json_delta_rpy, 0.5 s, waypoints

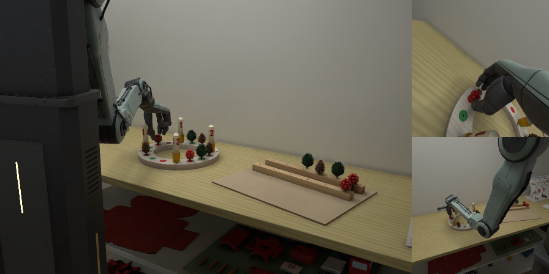R 712 70 73, 16 -3 -99, 96 -23 16, 39, tips 19 27 149, 31 85 150, 8 85 150, -13 49 79. Base. Camera -813 -559 506, 93 26 -26, 27 -96 1

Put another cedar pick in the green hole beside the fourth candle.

{"arm": {"position": {"x": -12.3, "y": -57.6, "z": 71.1}, "rotation": {"roll": -0.2, "pitch": 0.1, "yaw": -3.0}, "grip": 0.46, "thumb": {"thumb_x": 0.0, "thumb_y": -6.7, "thumb_z": 0.0}, "index": {"index_x": 0.0, "index_y": 6.2, "index_z": 0.0}, "middle": {"middle_x": 0.0, "middle_y": 6.2, "middle_z": 0.0}, "ring": {"ring_x": 0.0, "ring_y": -0.3, "ring_z": 0.4}}}
